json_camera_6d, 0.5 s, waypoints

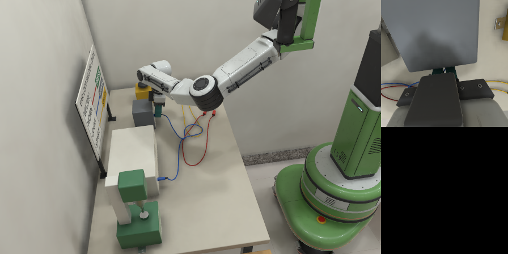R -150 -62 1410, -12 77 63, -13 -64 76, 11. Base. Camera 910, -7 -76 -65
{"arm": {"position": [-0.150, -0.062, 1.410], "rotation": [-0.985, -0.010, -0.173, -0.126, -0.637, 0.760], "gripper": 0.011}, "base": [0.000, 0.000, 0.000]}

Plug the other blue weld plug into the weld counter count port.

{"arm": {"position": [-0.150, -0.062, 1.410], "rotation": [-0.987, -0.010, -0.160, -0.118, -0.636, 0.763], "gripper": 0.023}, "base": [0.000, 0.000, 0.000]}
